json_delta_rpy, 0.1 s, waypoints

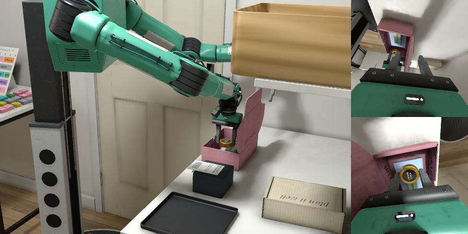R 565 55 88, -1 0 -100, -94 35 1, 53. L 717 249 217, -20 -54 -82, 94 -33 -1, 50. Base. Camera 546 -1505 749, -11 93 -34, 99 12 1

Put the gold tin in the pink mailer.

{"right": {"position": {"x": 2.4, "y": 0.1, "z": -44.7}, "rotation": {"roll": 0.2, "pitch": -0.1, "yaw": 0.1}, "grip": 0.41}, "left": {"position": {"x": 0.3, "y": -0.2, "z": -0.1}, "rotation": {"roll": 0.1, "pitch": -0.2, "yaw": 0.1}}, "base": {"forward": -0.2, "left": 0.0, "turn_left": 0.0}}
